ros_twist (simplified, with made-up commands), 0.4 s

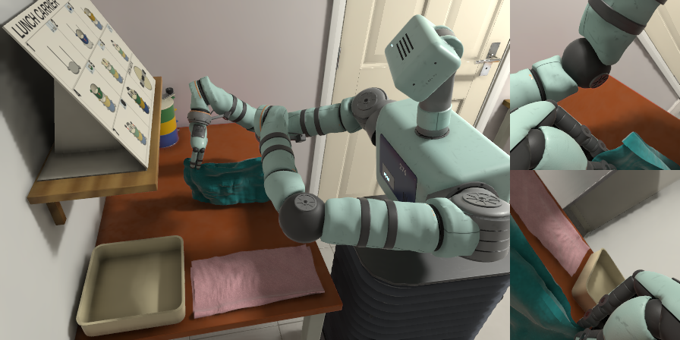R 602 -208 162, 22 2 -98, 9 99 4, 0, tips 13 31 105, 18 42 105, 3 41 106. L 397 -214 163, 0 -1 -100, 0 100 -1, 0, tips 12 -29 105, 18 -40 105, 4 -40 106. Base. Camera 551 629 753, -11 -80 -59, -99 13 1

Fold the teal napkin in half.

right_twist: {linear: {x: -0.006, y: 0.000, z: 0.046}, angular: {x: 0.00, y: -0.01, z: 0.00}}
right_gripper: {position: 0.000}
right_thumb: {thumb_x: 0.000, thumb_y: 0.000, thumb_z: 0.000}
right_index: {index_x: 0.000, index_y: 0.000, index_z: 0.000}
right_middle: {middle_x: 0.000, middle_y: 0.000, middle_z: 0.000}
left_twist: {linear: {x: -0.005, y: -0.013, z: 0.046}, angular: {x: 0.00, y: -0.02, z: 0.02}}
left_gripper: {position: 0.000}
left_thumb: {thumb_x: 0.000, thumb_y: 0.000, thumb_z: 0.000}
left_index: {index_x: 0.000, index_y: 0.000, index_z: 0.000}
left_middle: {middle_x: 0.000, middle_y: 0.000, middle_z: 0.000}
cmd_vel: {linear: {x: 0.000, y: 0.000}, angular: {z: 0.000}}
